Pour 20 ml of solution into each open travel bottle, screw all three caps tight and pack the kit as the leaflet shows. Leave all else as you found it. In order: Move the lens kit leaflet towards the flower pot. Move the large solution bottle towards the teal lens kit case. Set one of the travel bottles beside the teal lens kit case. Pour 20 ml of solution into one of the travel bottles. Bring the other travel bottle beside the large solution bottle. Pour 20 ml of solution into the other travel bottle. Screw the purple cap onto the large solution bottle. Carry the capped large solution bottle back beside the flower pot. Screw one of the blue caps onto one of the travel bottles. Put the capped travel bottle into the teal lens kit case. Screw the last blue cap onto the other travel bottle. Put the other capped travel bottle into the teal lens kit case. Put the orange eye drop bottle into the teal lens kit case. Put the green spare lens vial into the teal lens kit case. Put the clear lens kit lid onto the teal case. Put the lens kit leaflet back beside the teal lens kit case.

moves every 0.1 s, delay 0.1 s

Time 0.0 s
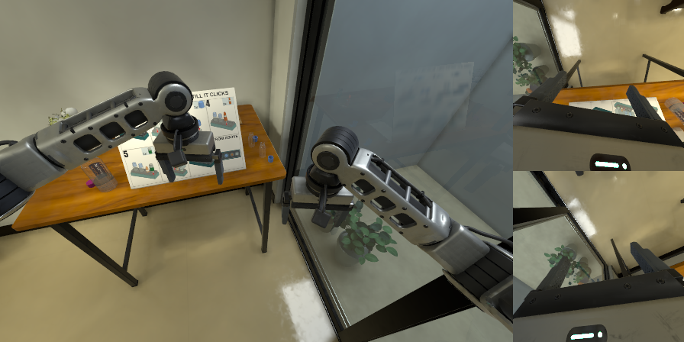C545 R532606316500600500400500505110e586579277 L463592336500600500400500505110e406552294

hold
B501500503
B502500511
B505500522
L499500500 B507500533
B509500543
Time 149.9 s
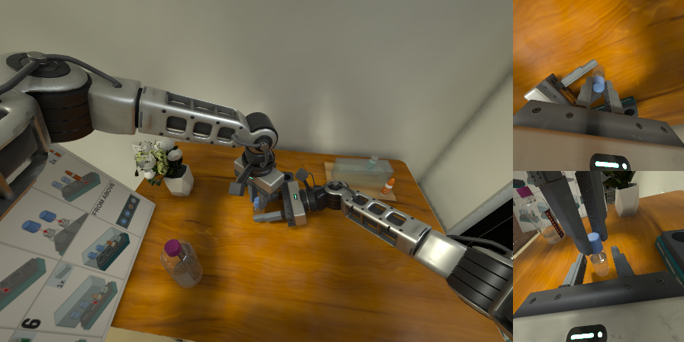C545 R498616331404526496495500600046e587579275 L501609331500600500426500567022e438527310

R531492502 L500495500
R540490503498502498500 L500489501500499500500
R549489508493511491500 L498480505500492500500
R556489513488520485497 L495473511499484500500
R559490514485524482500 L491467522500470500500
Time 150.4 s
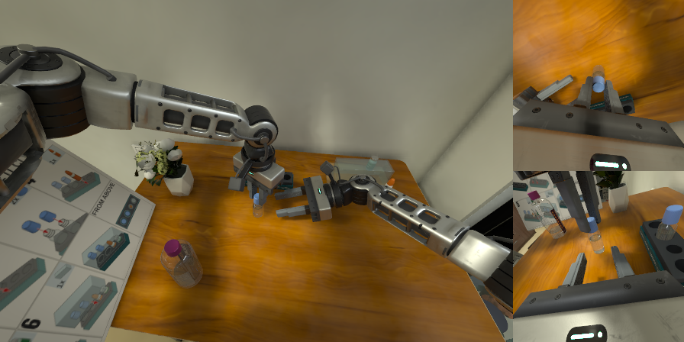C545 R519611334406535505507507600046e604570269 L500602333500600500420500561022e436523309

R561490515484526480500 L488466531500457500500e500481498
R562490515484526480500 L489473535500451500500
R563489514484526480500e524455493 L493484535500450500500
R563489513483527480500 L497499535500450500500
R564489513483527480497 L500511535500451501500
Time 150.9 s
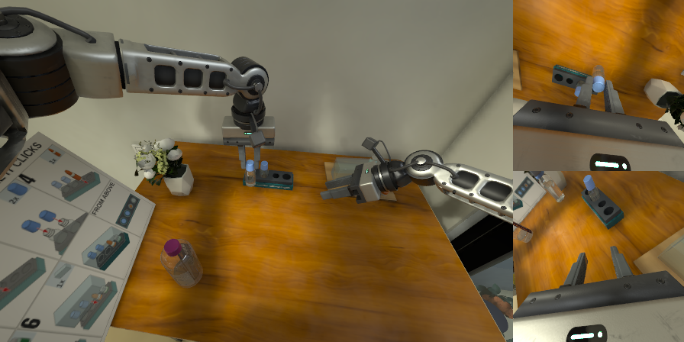C545 R553605343436571529558521579043e620547264 L495589350500600500402500481022e440518309

R564490512483527480500 L501517534501453501500
R565489511484527479500 L502518531501457500500
R563488509484526480500 L502514523501468500500
R557488508485524482500 L501509514501480500500
R543491506489518486500 L501505506501491500500
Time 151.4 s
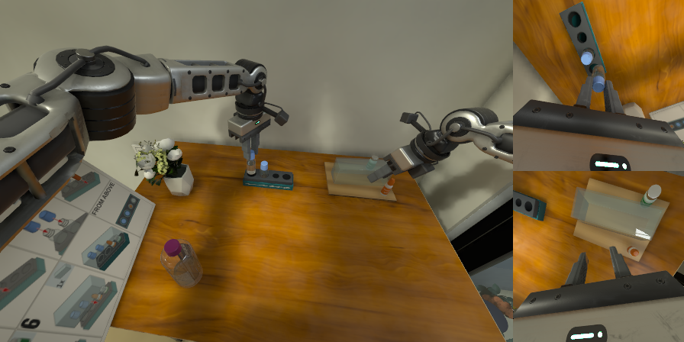C545 R585600348478594526591511539040e621538266 L496596365500600499438499421022e453526310

R526495503493511491500
R512498501496505495500
hold
hold
hold
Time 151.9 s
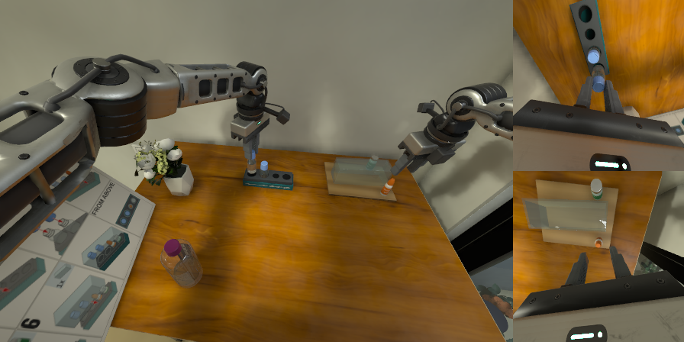C545 R598597350497598517598500520040e618536271 L496597366500600500445500416022e454528309

hold
L500501501
L499502501
R500500500 L499504500
L499505500
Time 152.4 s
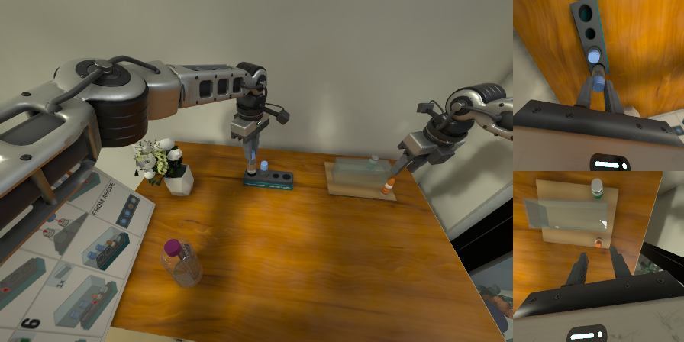C545 R598597350497598517598500520040e618536271 L496598367500600500445500417022e455528309

L500506500
L500505500
L500505500
L500505500
L500506500
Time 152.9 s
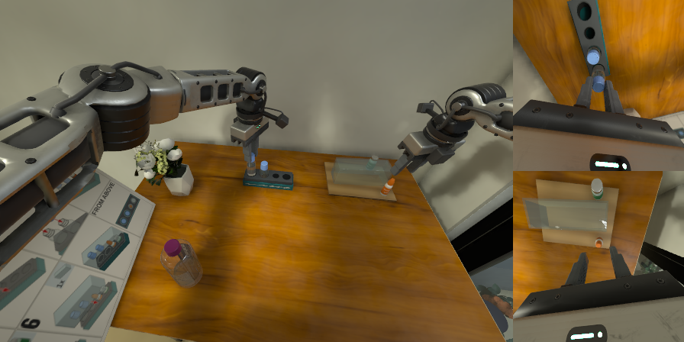C545 R598597350497598517598500520040e618536271 L496601367500600500445500417022e455530309

L500506500
L500505500
L500505500
L500505500
L500505500
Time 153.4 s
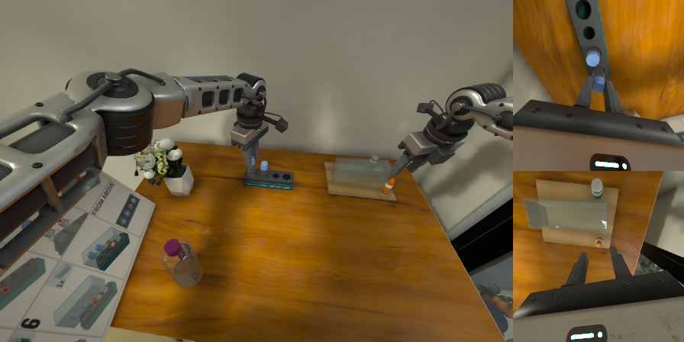C545 R598597350497598517598500520040e618536271 L496604367500600500445500417022e456532309

L500505500
L500506500
L500505500
L500504500
L500503500
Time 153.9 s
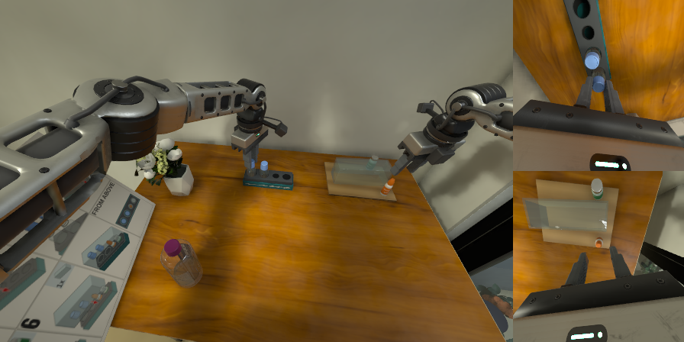C545 R598597350497598517598500520040e618536271 L495607367500600500445500417022e456534309

L500502500
hold
hold
L500500500500500500510
hold
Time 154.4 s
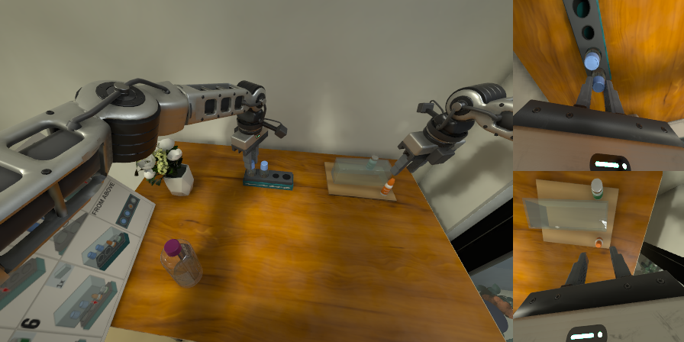C545 R598597350497598517598500520040e618536271 L495607367500600500445500417022e456534309

hold
hold
hold
hold
R500506501 L500495500
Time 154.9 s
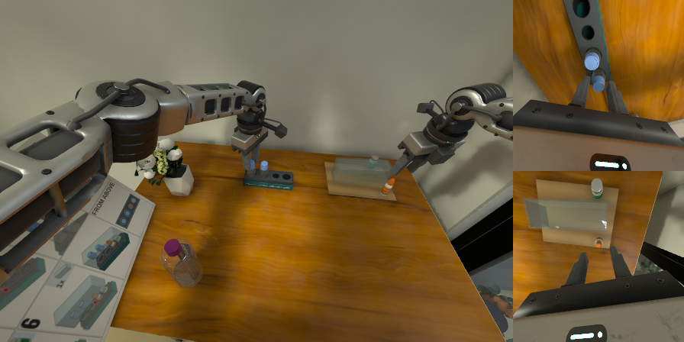C545 R598597350497598517598500520040e618536271 L495607367500600500445500417032e456534309

R500514501 L500489500
R500521501 L500480501
R499525502 L501476500
R499524504 L500480500
R499521503 L500487500
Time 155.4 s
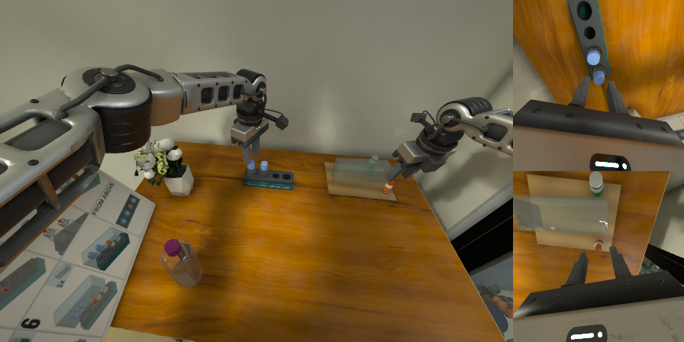C545 R598606351497598517598500520040e616540273 L496599367500600500445500417032e454529310

R500514502 L500493500
R500509502
R500504501
hold
hold
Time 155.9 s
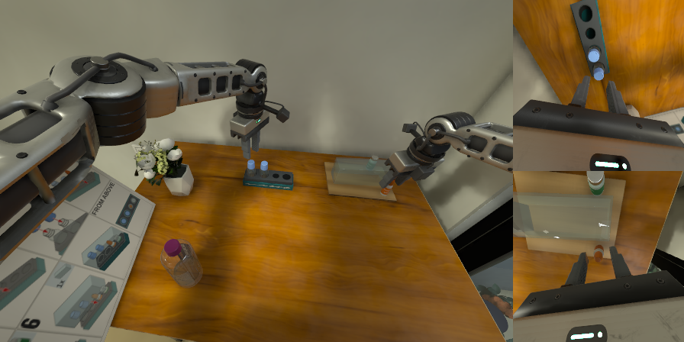C545 R598612352497598517598500520040e615542274 L496596367500600500445500417032e454528309

hold
R500500500500500500460
hold
hold
hold
